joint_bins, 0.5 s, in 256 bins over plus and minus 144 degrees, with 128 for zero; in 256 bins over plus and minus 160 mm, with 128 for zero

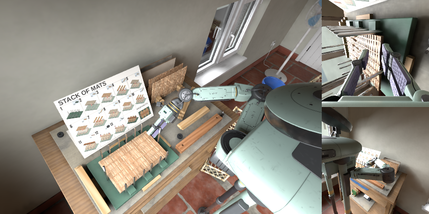R joints 81 102 -88 134 -38 46 32, 559 117 79, 0 79 -61, 1 -61 -79, 29. Torso joints 621. Base. Camera 189 498 891, 44 -49 -76, -66 -75 11

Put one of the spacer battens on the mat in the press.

127 128 128 128 128 127 129 62 128 128 128 128
